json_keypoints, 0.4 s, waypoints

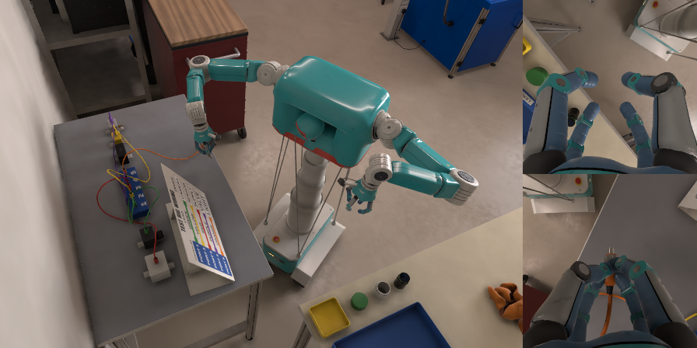R 373 -344 120, 0 24 -97, 69 -71 -18, 4, tips 0 -2 121, 6 0 123, 0 15 122, -14 0 122. L 344 307 271, 6 -11 -99, -29 -95 9, 39, tips 0 26 123, 26 0 123, 0 -26 123, -26 0 123. Base. Camera 1212 445 1419, -53 -32 -78, -58 81 6
{"right": {"points": [373.5, -372.7, 236.0, 364.9, -335.2, 121.7, 381.0, -351.8, 117.4], "thumb": [0.0, -1.6, 120.8], "index": [6.1, 0.0, 123.3], "middle": [0.0, 15.4, 122.4], "ring": [-14.4, 0.0, 122.3]}, "left": {"points": [336.1, 320.6, 390.3, 335.3, 279.3, 273.8, 352.2, 335.4, 268.7], "thumb": [0.0, 25.9, 123.0], "index": [25.6, 0.0, 122.7], "middle": [0.0, -26.3, 122.7], "ring": [-25.8, 0.0, 122.7]}, "base": [0.0, 0.0, 0.000]}

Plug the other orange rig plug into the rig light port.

{"right": {"points": [425.5, -446.5, 244.3, 414.5, -427.8, 125.8, 430.2, -440.1, 124.1], "thumb": [0.0, 17.4, 105.3], "index": [-27.4, 0.0, 93.3], "middle": [0.0, -16.2, 98.9], "ring": [16.7, 0.0, 98.8]}, "left": {"points": [336.5, 320.7, 390.1, 335.8, 279.3, 273.7, 352.7, 335.6, 268.5], "index": [25.7, 0.0, 122.6], "middle": [0.0, -26.2, 122.8], "ring": [-25.7, 0.0, 122.7]}, "base": [-0.3, 0.0, 0.000]}
